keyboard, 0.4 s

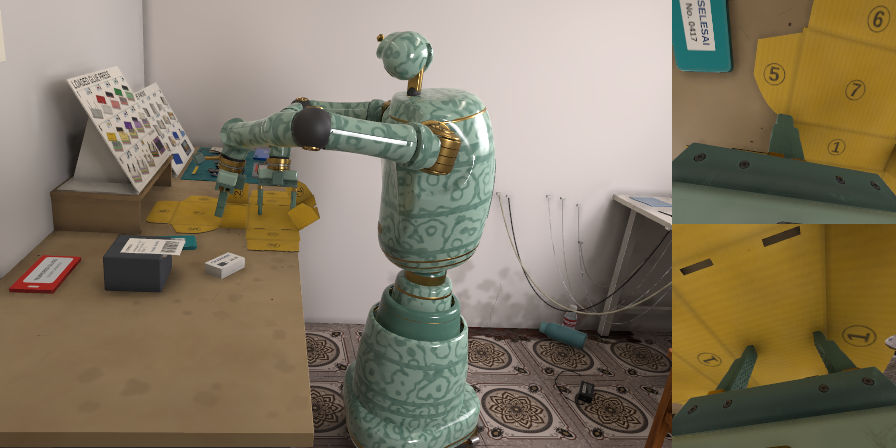R -128 511 1510, 2 96 -26, 100 0 8, 79. L -267 483 1387, -21 98 -2, -9 0 100, 0. Base. Camera 528, 3 33 94, 100 -9 0

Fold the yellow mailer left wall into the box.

L> d16 r18 s1 q1
